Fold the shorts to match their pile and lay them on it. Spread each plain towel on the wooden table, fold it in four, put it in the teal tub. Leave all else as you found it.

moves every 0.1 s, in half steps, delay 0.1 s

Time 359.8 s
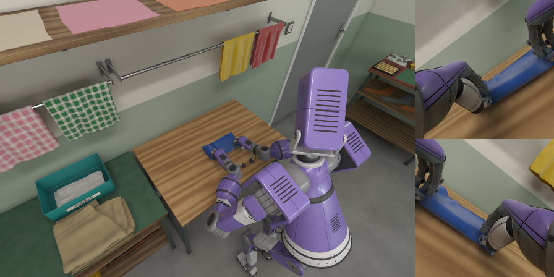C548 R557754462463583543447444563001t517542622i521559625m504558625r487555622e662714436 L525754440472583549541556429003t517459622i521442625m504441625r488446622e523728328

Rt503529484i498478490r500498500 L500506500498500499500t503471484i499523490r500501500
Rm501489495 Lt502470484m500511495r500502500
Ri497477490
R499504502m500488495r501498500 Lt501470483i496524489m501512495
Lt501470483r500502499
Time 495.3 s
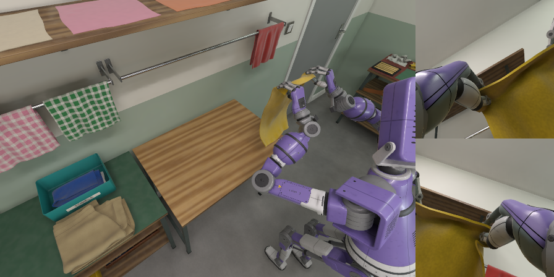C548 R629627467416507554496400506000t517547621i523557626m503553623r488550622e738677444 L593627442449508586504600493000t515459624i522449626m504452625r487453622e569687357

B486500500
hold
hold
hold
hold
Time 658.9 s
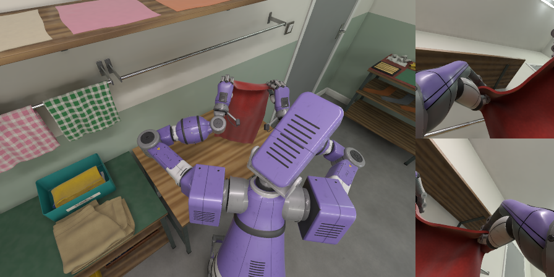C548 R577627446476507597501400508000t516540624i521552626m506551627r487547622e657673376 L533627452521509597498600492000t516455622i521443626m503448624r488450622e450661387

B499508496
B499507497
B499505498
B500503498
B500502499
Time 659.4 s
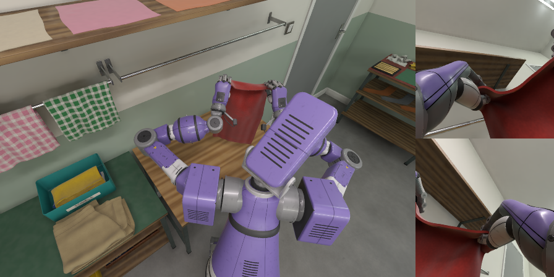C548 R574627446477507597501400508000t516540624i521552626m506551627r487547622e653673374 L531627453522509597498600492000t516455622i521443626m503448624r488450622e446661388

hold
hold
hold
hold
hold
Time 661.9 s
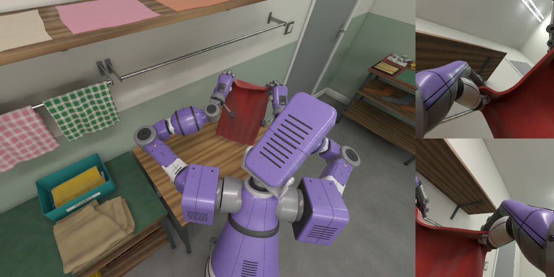C548 R578632449485526595511405528000t516541624i521552626m506551627r487547622e651670377 L538632465535530589483595475000t516455622i521443626m503448624r488450622e447657390

R513514514477510508500e489484512 L525512545479518513500
R512514516479510509500e489488512 L525514545481518512500
R511512518479510509500 L526514543481516512500
R509512517477510508500 L526512543479516513500
R510512515477510508500 L528512544479518513500
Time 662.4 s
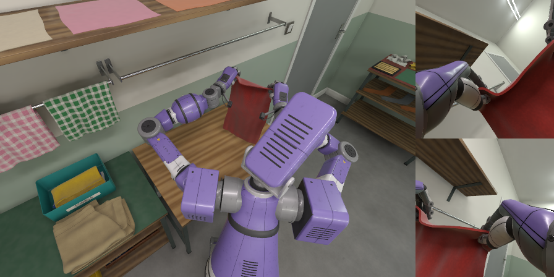C548 R582636453491545589521414545000t516541624i522552626m506551627r487547622e648666380 L545636477544550575467586461000t516455622i521443626m503448624r488450622e452648393

R509512517479510509500 L531512546481518512500
R510512519480512507500 L534514545481518512500
R510510519480510507500 L532512544481516512500
R511508518483508506500 L526504543485510510500
R509508517483508506500 L523498541488510509500e616424500
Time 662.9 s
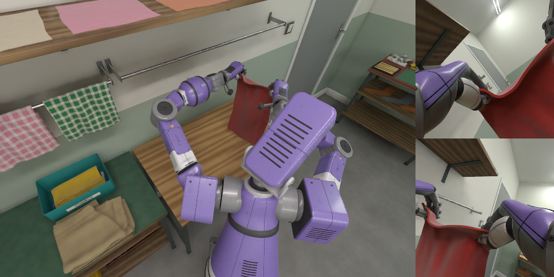C548 R584640458495561579532426559000t516541624i522552626m506551627r487547622e643664384 L554641488548568555450573454000t516455622i520443626m503448624r488450622e469624395

R508510518480510507500 L526506543485514510500e601482521
R503514518480508507500 L523518536481514512500e577520535
R498518511484508507500 L514526524482510511500e551526527
R494524499488506505500 L499528506487506506500e515522518
R480530486 L479530488e469514505
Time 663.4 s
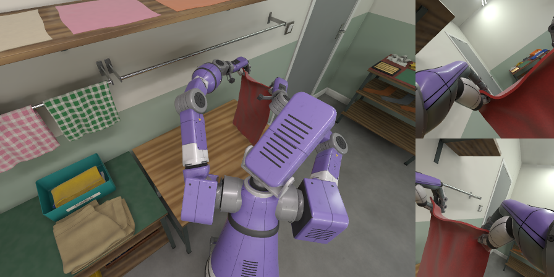C548 R586644462496573568542439568000t516541624i522552626m506551627r487547622e638662387 L560644497547579539438561451000t516455622i520443626m503448624r488450622e493618400

R467536476 L466536478499500502500e440510495
R464538474 L464538474e435512492
R467538476 L469538477e442516492
R471540478 L472538477e447518492
R473538479 L474536478e451520493
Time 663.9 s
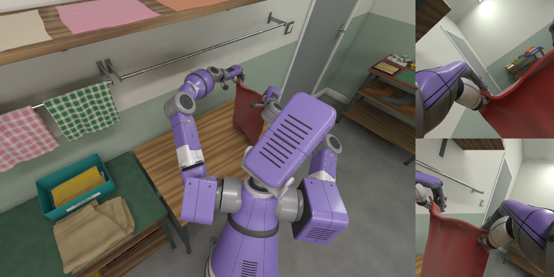C548 R578654456497575566543441569000t516541624i522553626m506551627r487547622e635666389 L552654492546581537437559450000t516455622i520443626m503448624r488450622e480622399

R473538479 L473538479
R470540480497500501500e485514505 L470540480497502501500
R470538480 L471540478
R473538479 L473538479
R473540479 L473540479499500502500
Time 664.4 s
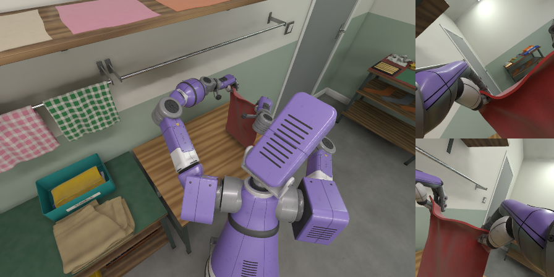C548 R571664451496575566543442569000t516541624i522553626m506551627r487547622e631671390 L545665486546581536436558450000t516455622i520443626m503448624r488450622e468627397

R473538479 L473540479
R473540479 L472540481
R472540481497500501500 L472538481
R472540481e479516504 L473538479
R473538479e479514504 L473540479
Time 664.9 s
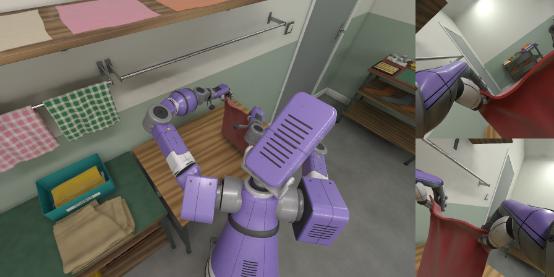C548 R563676445496576565543443570000t516541624i522553626m506551627r487547622e626677391 L537675481545582536436558450000t516455622i520443626m503448624r488450622e458634393

R473540479e480520502 L473540479499500502500
R473542479e477524500 L473542479
R474538480e475526499 L474538480
R472540481499500502500e468552491 L473540479
R472540481e458586476 L473540479
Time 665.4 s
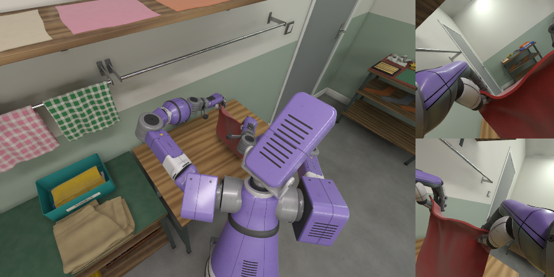C548 R555686440496576565543443570000t516541624i522552626m506551627r487547622e620683392 L530686475545582535435557449000t516455622i520443626m503448624r488450622e450641390

R473540479e461578475 L472540481497500501500
R474540478e468552479 L472540481
R474538480498500499500e472540481 L474538480
R475536483e475534483 L476536481
R477532484e480526486 L479530485
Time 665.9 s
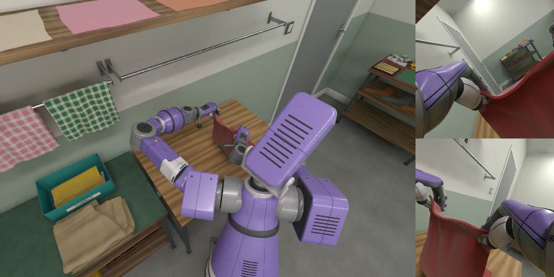C548 R548697434496577564544444570000t516541624i522552626m506551627r487547622e610700386 L522697469544583535435556449000t516455622i520443626m503448624r488450622e444649385

R484522488e485518489 L484522488
R489514491 L491516492
L496510495
R500502500
hold
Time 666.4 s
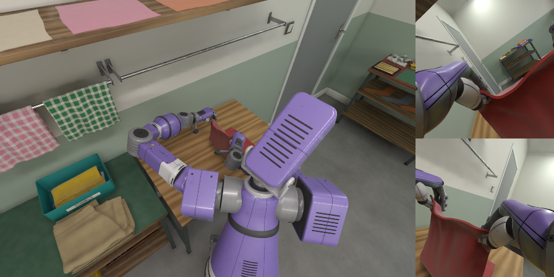C548 R544703431496577564543444571000t516541624i522552626m506551627r487547622e606705383 L518703467544583535435556449000t516455622i520443626m503448624r488450622e441653382

R500500500 L500500500
hold
hold
B498502500
B491507500
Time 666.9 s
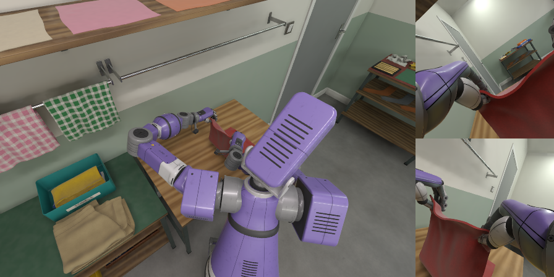C548 R544703431496577564543444571000t516541624i522552626m506551627r487547622e606705383 L518703467544583534435556449000t516455622i520443626m503448624r488450622e441653382

B482515500
R496498495 B473523500
B467528500
B466529500
B469527501
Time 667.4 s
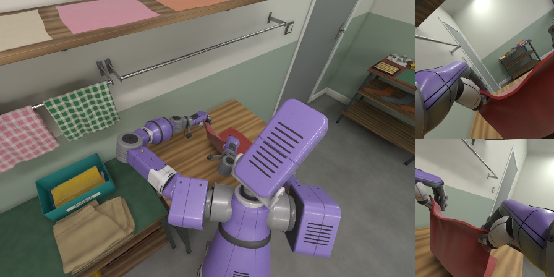C548 R533703422496577564543444571000t516541624i522552626m506551627r487547622e596705374 L508703457544583534435556449000t516455622i520443626m503448624r488450622e430653373

B476521501
B485513500
hold
hold
hold
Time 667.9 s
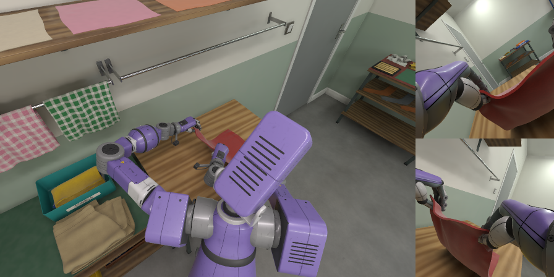C548 R521703412496577564543444570000t516541624i522552626m506551627r487547622e584705364 L495703447545582535435557449000t516455622i520443626m503448624r488450622e419653362

hold
hold
hold
hold
hold
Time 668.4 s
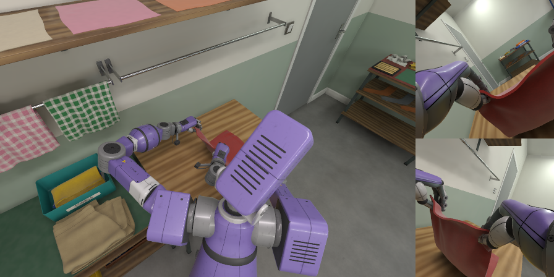C548 R522703412496577564543444571000t516541624i522552626m506551627r487547622e585705365 L496703448544583534435556449000t516455622i520443626m503448624r488450622e419653363

hold
R497506498 L497506498
R494514494 L494514494
R491520492e490522485 L491522492
R487526490e486534476 L487526490
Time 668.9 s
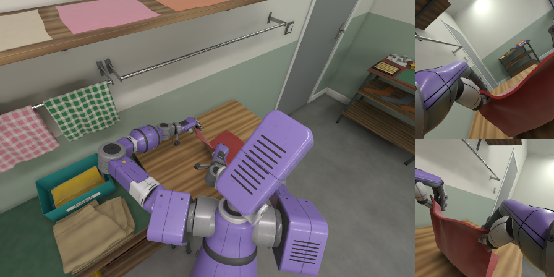C548 R522705412496577564543444571000t516541624i522552626m506551627r487547622e584705364 L496705447544583534435556449000t516455622i520443626m503448624r488450622e419654362

R486532488e483540469 L484532488
R485536487m499485492e483540465 L484536488499500502500
R484536488499500502500e483540462 L484536488
R484538488e482538459 L482536487
R483536486e482536459 L484536488
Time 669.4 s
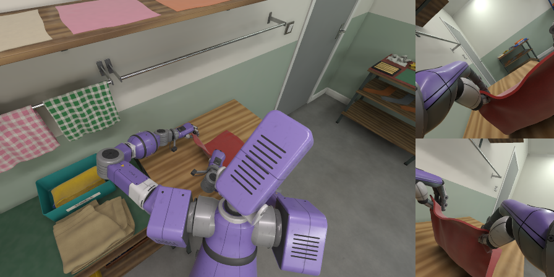C548 R518713409495577563544445571000t516542624i522553626m505551627r487547622e580716356 L492713444544583534435556448000t516455622i520443626m503448624r488450622e417659360

R483536486e482534459 L485536487
R483538486e483532458 L483538486499500502500
R485536487e482528459 L482536487
R485536487499500502500 L484536488
R482536487 L484536488
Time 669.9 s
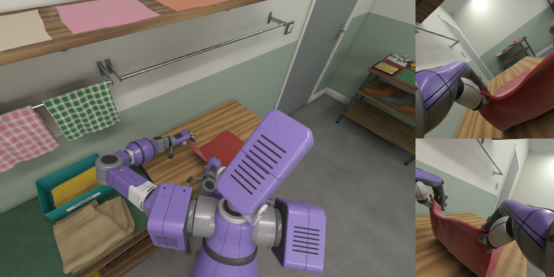C548 R513723405495577563544445571000t516542624i522553626m505550627r487547622e575725344 L487723440543584534434555448000t516455622i520443626m503448624r488450622e415665357

R482536487 L482536487
R482538487 L482538487499500502500
R482536487499500502500e493502496 L482536487
R483536486e493500500 L485536487499500502500
R484534488497500501500e490502494 L485536487499500502500
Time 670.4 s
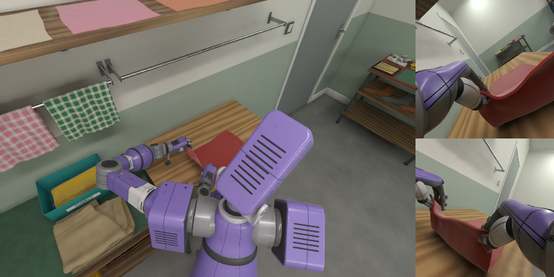C548 R508733402494578563544446571000t516542624i522553626m505550627r487547622e572727340 L482733437543584533434554448000t516455622i520443626m503448624r488450622e414670354

R482536487496500502500 L482536487498500503500
R482536487496500502500 L482536487
R483536486 L485536487499500502500
R482536487497500501500 L482536487497500501500
R482534487 L482534487496500502500
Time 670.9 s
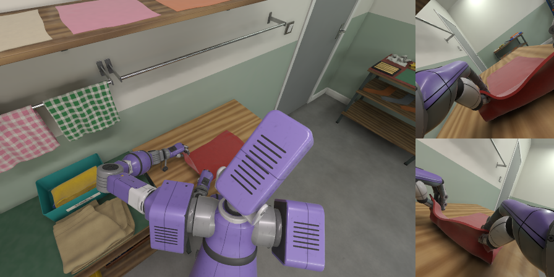C548 R503743398494579561545448572000t516542624i522553626m505550627r487547622e569729337 L478743433541585532433552447000t516455622i520443626m503448624r488450622e414673353

R484532488497500501500 L484534488
R485530489 L485530489499500502500
R489522491499500502500 L491522492
R494514494499500502500 L492516493499500502500
R497508498 L495508497
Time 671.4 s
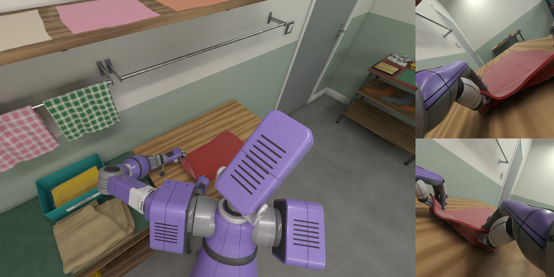C548 R499751395493580560546450573000t516542624i522553626m505550627r487547622e565730333 L473751430540586531432551447000t516455622i520443626m503448624r488450622e414676352

hold
hold
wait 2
R500500500t504534481i497476488m501487492r500501500 Lt503472484i499522490m501507496r500499500
R498500499t502521491i498485493m500493495r500503500 L498500499t501486494i500513495m501502499r500496500
R497500498t500500499i499504500m501505499r500508500 L497500498t499505501i500501499m501494501r500492500
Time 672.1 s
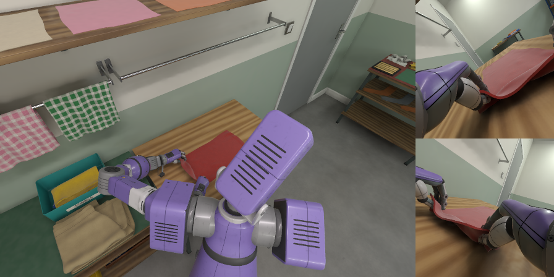C548 R499752395493580559546450573000t516542624i522553626m503550626r487547622e565730333 L473752430539587531432550446000t516455622i521443626m503448624r488450622e414677352

R498500496t499499501i499499499m502503500r500505500 L497500498t498509502i499500500m501495501
R498500496t499492501i500503499m501508500r500508500 L497500498t498516501i499494499m501489501r500491500
R497498498t499495501i500499498m501504499r500504500 L497500498t498511502i499498500m500495501r500497500
R497498498t499490500i500506498m501509499r500508500 L498500496t500508500i500494500m500494500r500494500
R497500498t500490500i500510500m500510500r500509500 L498498496t500505500i500495500m500495500r500494500
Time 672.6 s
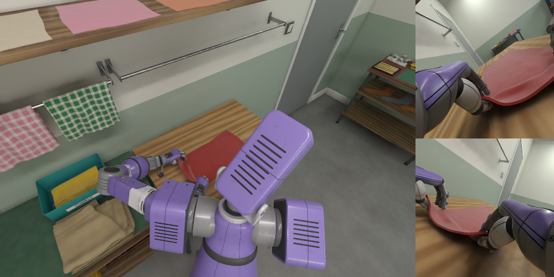C548 R498752394493580559546450573005t515536625i521557625m504557625r487556622e564730332 L472752429539587531432550446015t515468624i521439625m504438625r488439622e414676352

Rr500509500 Lm500496500
Rt500497500m499503501 Lt500501500
hold
hold
R497496498 L497498498
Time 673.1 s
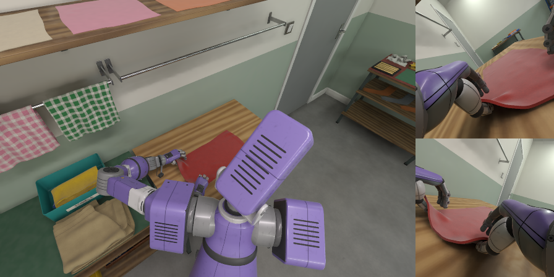C548 R497752394493580559546450573024t515527625i521566625m504566626r487567622e563730332 L472752429539587531432550446024t515473624i521434625m504434625r488433622e413676351

R492494493t500499499m500501499r500501500 L491496495t500501500i500499500m500499500r500499500
R487492490 L487492490
R484488488t500499500i500501500 L484488488t500502500i500498500m500498500r500498500
R480484486t500498500i500502500m500502500r500501500 L480484486
R480480486t500497500i500503500m500503500r500502500 L482482487t500503500i500498500m500498500r500498500
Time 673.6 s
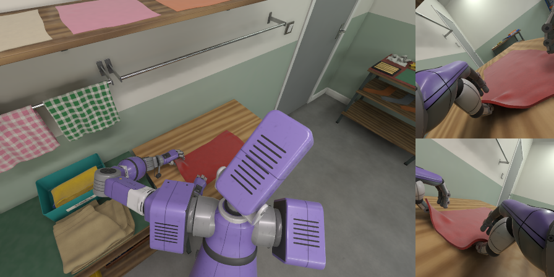C548 R494750391493580559546450573026t515526624i521567625m504567625r487568622e561730332 L468750427539587531432550446027t515474624i521432625m504432625r488432622e412674349

R484480488r500502500 L484480488r500498500
R487480490i500502500r500502500 L487478490i500498500m500498500r500498500
R490484494 L491484492m500499500
R493488496 L493488496
L497494498
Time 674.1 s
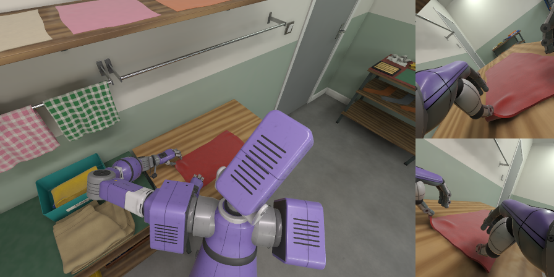C548 R490745389493580559546450573031t514524624i521570625m504570625r487571622e557729331 L465745424539587531432550446031t515476624i521430625m504430625r487429622e409671344

R498498499
hold
L500500500
hold
B501498502
B503495506
B505491511
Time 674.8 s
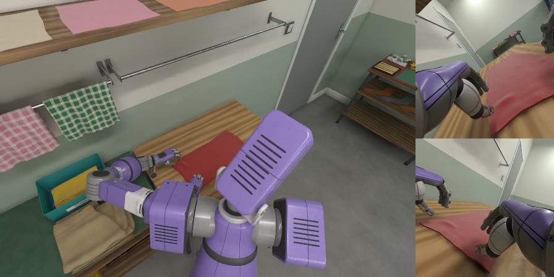C548 R490745389493580559546450574031t514524624i521570625m504570625r487571622e556729331 L464745424539587531432550446032t515476624i521430625m504430625r487429622e409670344

B507488515
B508485519
B510481523
B512478526
B514476530
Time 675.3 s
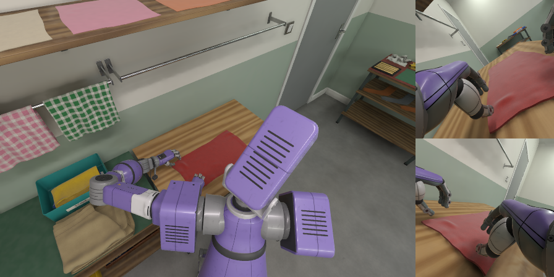C548 R492744389489580559540450577031t514524624i521570625m504570625r487571622e562729336 L464745422537587534436550442032t515476624i521430625m504430625r487429622e414670339

R502500501 B515473534
B517470537
B518469539
B519468541
B519466543
